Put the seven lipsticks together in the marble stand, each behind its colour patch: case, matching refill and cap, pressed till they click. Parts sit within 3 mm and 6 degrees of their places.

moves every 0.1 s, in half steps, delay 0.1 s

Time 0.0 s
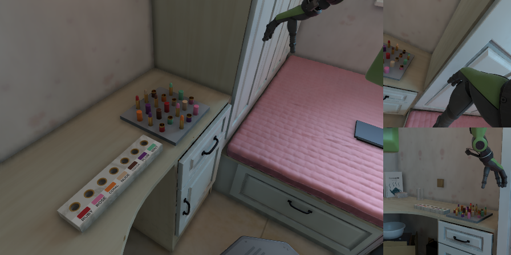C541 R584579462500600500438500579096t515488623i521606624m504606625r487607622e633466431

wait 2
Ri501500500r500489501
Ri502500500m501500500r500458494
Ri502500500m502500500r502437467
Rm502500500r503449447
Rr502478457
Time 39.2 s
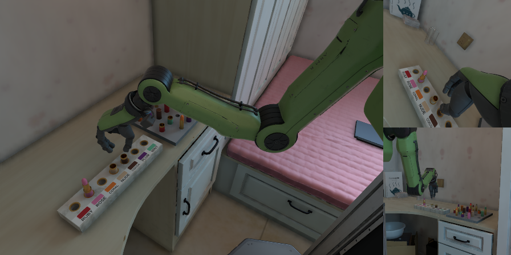C541 R462616365500600500401500512024t515527624i524566625m507566625r490540566e557588358

R579502601500542498500
R577500603500544498500
R579500603500546498500
R579500603500550500500
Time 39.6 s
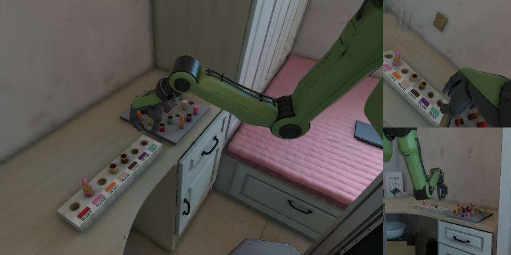C541 R479616386500600500409500541025t515527624i524566625m507566625r490540566e571590373

R579500601500552500500
R579500601500556498500
R578502599500560498500
R572512594500560500500
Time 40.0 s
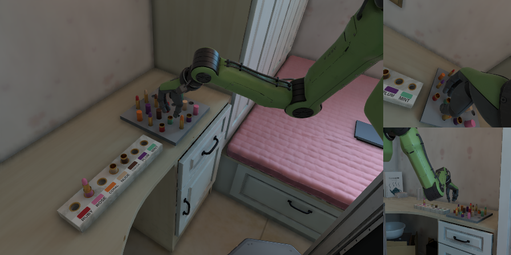C541 R495616407500600500430500571025t515527624i524566625m507566625r490540566e584586391

R563522583502554500500
R546530557502534498500
R527534533
R511524513
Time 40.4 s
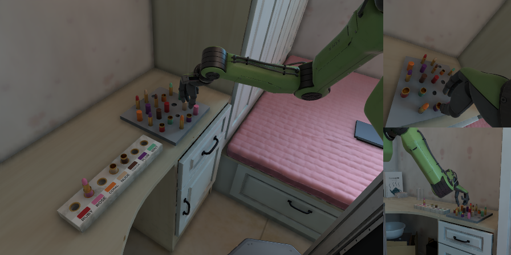C541 R507620423500600500460500591025t515527624i524566625m507566625r490540566e592580401

R504508504500500500500
hold
hold
R498524500500490500500
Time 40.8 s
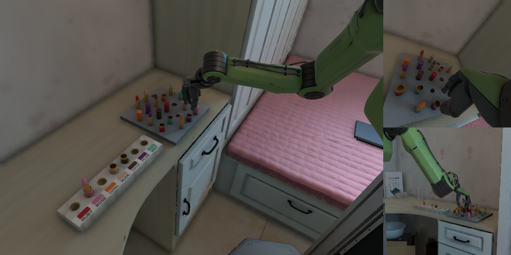C541 R509623425500600500460500592025t515527624i524566625m507566625r490540566e594580402

R498548498500480500500t500504500i500496500m500497500
R500560498500478500500i500495500m500496500
R500554500500480500500t500504500i500495500m500496500
R500536500500486500500t500504500i500495500m500496500
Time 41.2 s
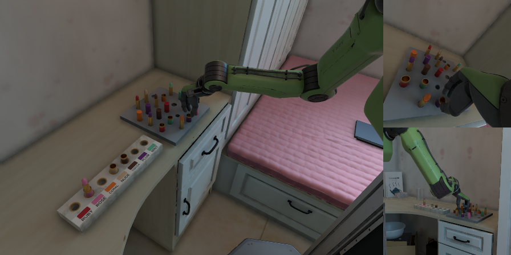C541 R509632425500600500450500586018t515530624i524563625m507563625r490540566e596581400

R500516498i500495500m500496500
Rt500498500i500501500m500496500
R500502500t501503499i499498499m500499499
Rt501509498i499496499m500498499r500501498
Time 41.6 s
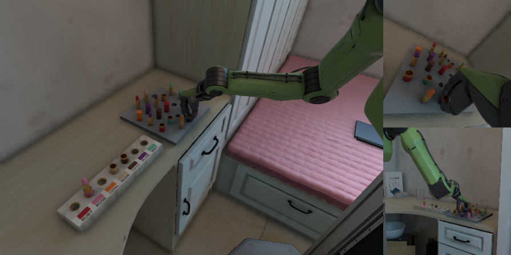C541 R509635425501600500446500584015t515530624i524560626m507560625r490540566e596582399

Rt501512497i499495499r500500497
R500496500t501508498r500500497
R500480500500506500500t501508498i499494498m499496499r500500497
R498458498500514500500r500500497
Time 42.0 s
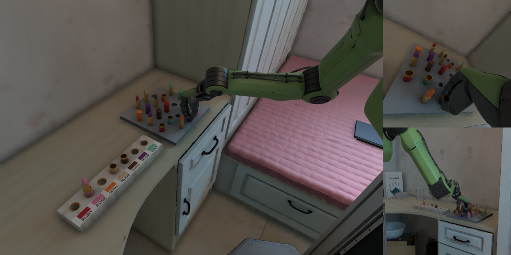C541 R509635425501600500446500584013t515532624i523560626m507561625r490540563e596582399

R491428491500518500500
R480410480500516500500t500509497r500501497
R464422464500496500500t500510497m500496498
R448452444500472500500t501511497i499493498r500501497
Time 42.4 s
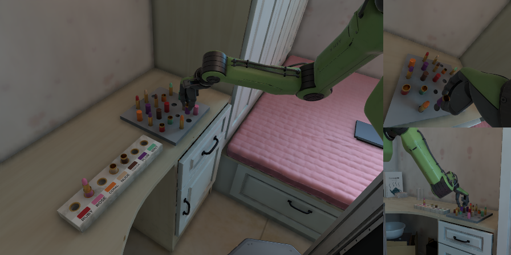C541 R506620422500600500455500589012t515532624i523560626m506560625r490541559e593581401

R432480426500452500500t501512497m500495498
R417492412500444500500r500501498
R412500408500442500500
R410500406500446500500r500501499
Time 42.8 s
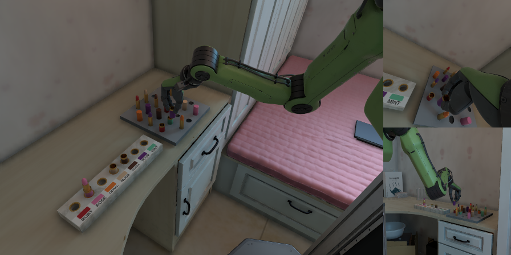C541 R491616407500600500428500569012t515533624i524559626m506560625r490542556e583586392

R412504404500450500500
R414510406500454502500
R425530417500460502500
R439546433500468502500
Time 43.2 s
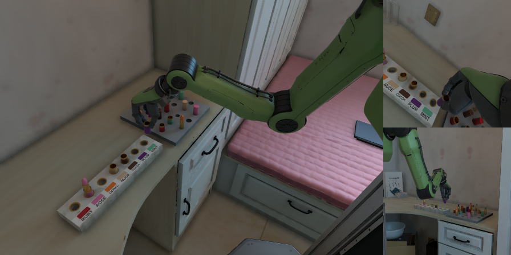C541 R474618388500600500408500540012t515533624i524560626m506560625r490543556e569589375

R464554458500480500500
R484550480
R497532494
R500512498500500502500
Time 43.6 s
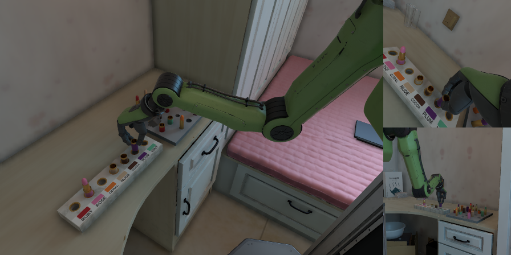C541 R467628380501600500404501529012t515533624i524560626m506560625r490543556e563589367

hold
hold
R498502502
R496506502
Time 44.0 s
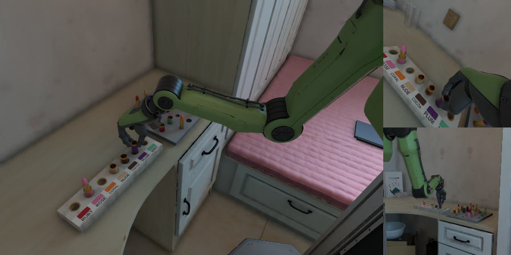C541 R467628380500600500404500528012t515533624i524560626m506560625r490543556e563589367

R498510502
R500512500
R502514500
R500516500
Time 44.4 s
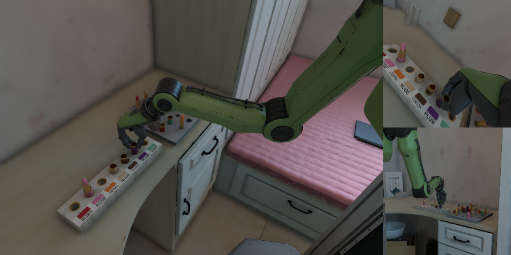C541 R466630380500600500404500528012t515533624i524560626m506560625r490543556e563589367

R500516498
R500512498
R500508500
hold
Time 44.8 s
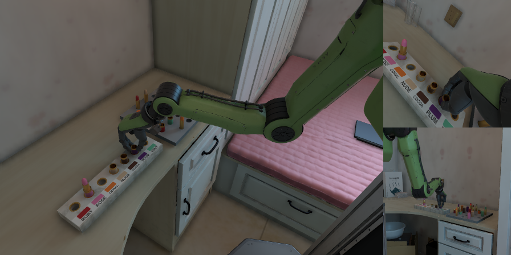C541 R466633380500600500404500528012t515533624i524559626m506560625r490543556e563589367

hold
R500502500500500498500t500508498i499494498m500497499
R500500500t500503499i500498499m500499499
Rt500499500i500501500m500501500
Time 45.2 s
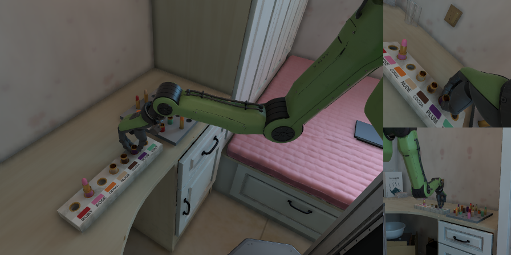C541 R466633380500600500404500528012t515532624i524559626m506560625r490543556e563589367

R500496500
R502480502t500499500i500502500m500502500
R501464508500504500500t500498500i500503500m500503500
R507456531500512500500t500497500m500503500
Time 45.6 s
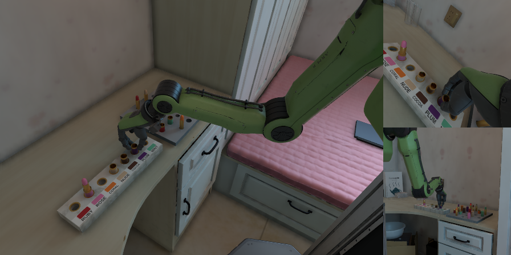C541 R467631381501600500404501529016t514530624i524561626m506562625r490543556e563589367

R514458558500522500500t500499500i500504500r500499502
R521470587500532500500i500502500r500499505
R524484607500540500500r500499505
R525494615500542500500r500499506
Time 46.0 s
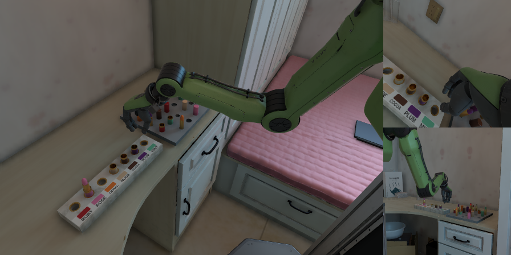C541 R470623394500600500411500545021t514529624i524565626m506564625r490542559e564588374

R524498609500540500500t501500500r500499505
R521500587500532500500r500499504
R514500560502520500500
R509498531502510500500r500500501
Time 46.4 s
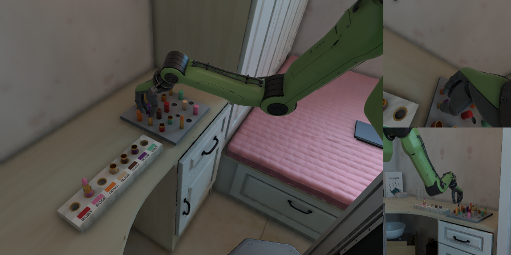C541 R474623414500600499425500567021t515529624i524565626m506564625r490540565e565584387

hold
hold
hold
R500518500500498500500
R498536498500494500500t500504500i500495500m501496500
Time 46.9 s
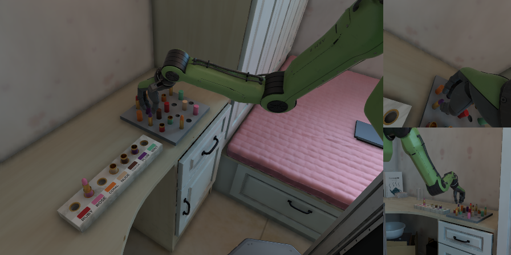C541 R474623416500600500427500568021t515529624i524565626m506564625r490540566e566583389

R498546498500494498500t500505500i500494500
R500542498500494500500i500494500m500496500
R500526500t500504500i500493499m500495500
R502512500t500504500i500494500m500495500
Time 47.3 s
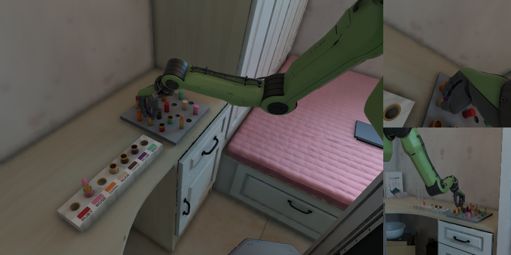C541 R474631416500600500425500566012t515533624i524560626m507561625r490540566e566584387

Rt499500500i500494500m500498500
R500502500t500504498i499499499
Rt501509497i498498498m499498498r500500498
Rt502514496i498497498m500496498r500500497
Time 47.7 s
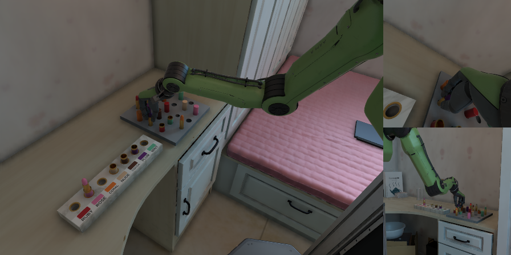C541 R474632416500600500424500565008t515533625i525555626m506558625r490540566e566584387

R500496500t501511497i499495498
R500480498500502500500i499494498m500495498r500500497
R499462494r500500497
R493446473500496500500
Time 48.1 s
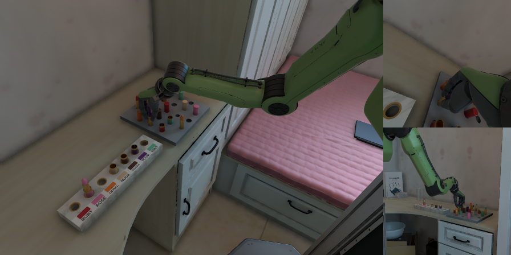C541 R474631416500600500425500566007t515536624i524557625m507559625r490541562e566584387

R488442448500488500500r500501497
R481456415500474500500
R478476391500462500500
R477492381500458498500r500501498
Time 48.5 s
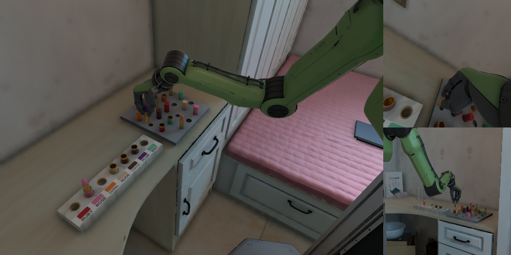C541 R472621406500600500419500559007t515536624i524556625m506559625r490541559e565585384

R477498385500460500500
R480500409500468500500
R485500436500478500500r500501499
R492500465498488500500
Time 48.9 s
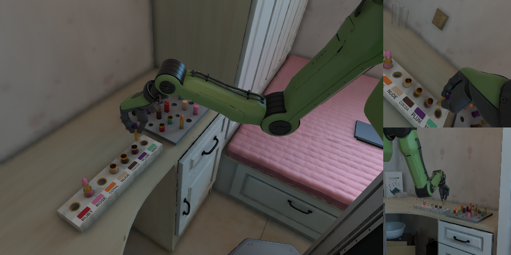C541 R468620385500600500406500534007t515536624i524556625m506559625r490542557e562588370

hold
hold
hold
R498502500
R498506500
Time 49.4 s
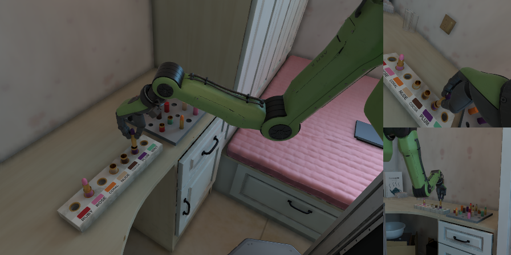C541 R467620380500600500404500529007t515536624i524556625m506559625r490543556e562589368

R498510502
R500512502
R500512500
R500512500
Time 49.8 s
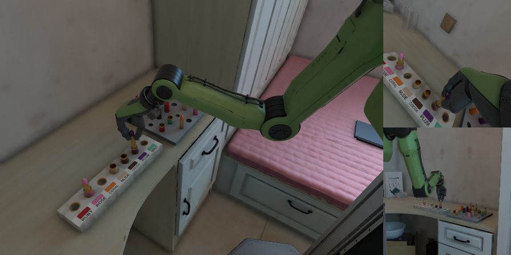C541 R467621380500600500404500529007t515536624i524556625m506559625r490543556e562589367

hold
hold
hold
R502510500t501511496i498493497m500493497
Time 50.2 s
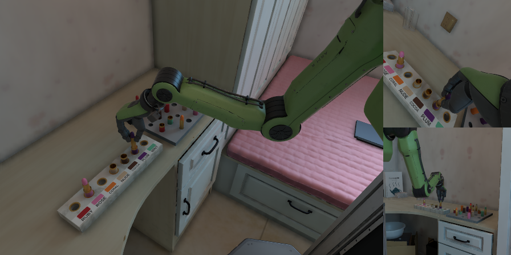C541 R467623380500600500404500529007t515536624i524556625m506559625r490543556e562589367

R502522498500498500500t502519493i498489496m499489495
R502526498t502521491i498488495m499489494
R500524498t502522491m499489494
R502522498
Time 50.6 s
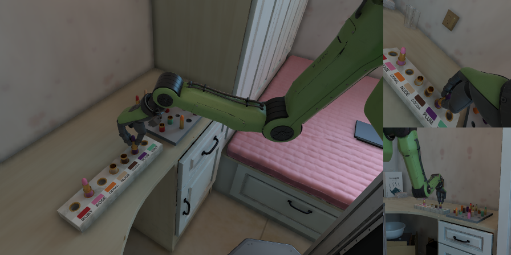C541 R467627380500600500404500529004t515537624i525555625m506558625r490543556e563589367

R502520498t502521492i497490496m500488495
R504526500500498498500
R504530500
R504530500t502522491m500489495
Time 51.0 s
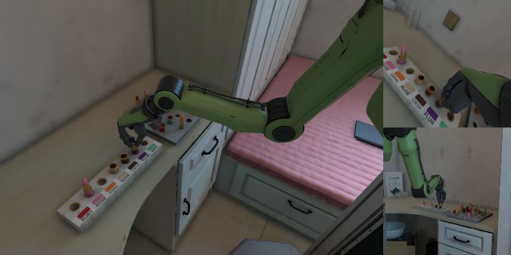C541 R467628380499600501404498528004t515537623i525554625m506558624r490543556e563589367

hold
hold
R504516498t501511496i498495498m500494498
R504506498t500499500i500499500m500499500
R502504500t500498500i500501500m500501500
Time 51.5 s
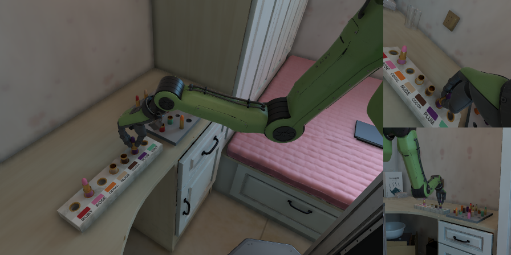C541 R467628380499600501404499528004t515537623i525554625m506558625r490543556e563589367

R502500500t501500500
R504480500500502500500t500499500i500502500m500502500
R504456504500504500500t500498500i500503500m500502500
R510444517500510500500t500492500i500511500m500508500r500498504
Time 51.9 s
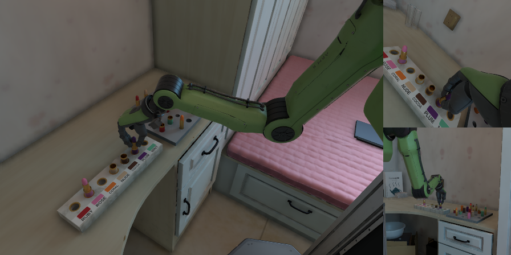C541 R467627380500600500404500528009t516534624i525556625m506560625r490543556e563589367

R522446537500518500500i499511500m500508500r500497506
R543464569500530500500i499507500m500504500r500497507
R559482599500542500500t500498501r500499505
R568504612500548498500r500500504
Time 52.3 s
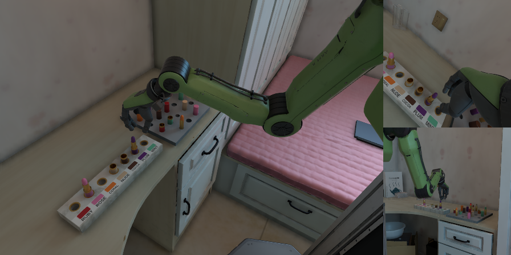C541 R472617388500600500408500540025t515527624i524567625m506568625r490540562e565589373

R563518604500546498500
R544532573500532500500m500500501
R525538543500516500500
R512526519
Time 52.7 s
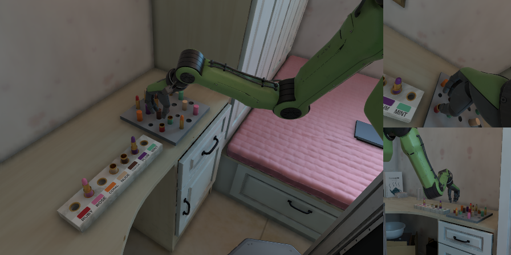C541 R484620407500600500425500566025t515526625i524567625m506567625r490540566e575587387

hold
hold
hold
hold
R498524500500496500500
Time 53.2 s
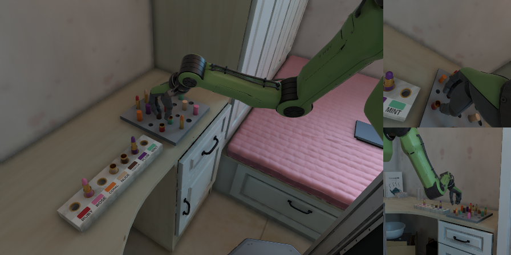C541 R485623410500600500426500567025t515526625i524567625m506567626r490540566e577586388

R498548500500492500500t500506500i500497501m500495500
R500562498500490500500m500494500
R500556498500492500500t500506499i500496500m500494499
R500538498t500506500i500494500m500494500
